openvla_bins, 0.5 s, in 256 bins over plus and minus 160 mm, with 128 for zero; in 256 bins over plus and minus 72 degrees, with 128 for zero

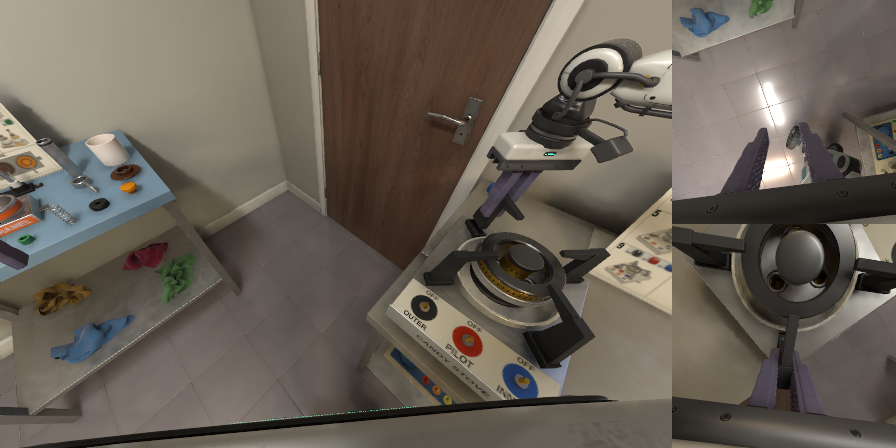R 342 -31 488, 0 65 76, -100 1 -1, 15. L -467 60 299, 0 65 76, 80 -46 39, 44. Base. Camera 494, 0 -65 -76

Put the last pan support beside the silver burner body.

127 139 141 127 127 127 0 128 128 128 128 128 128 87 128 128 128
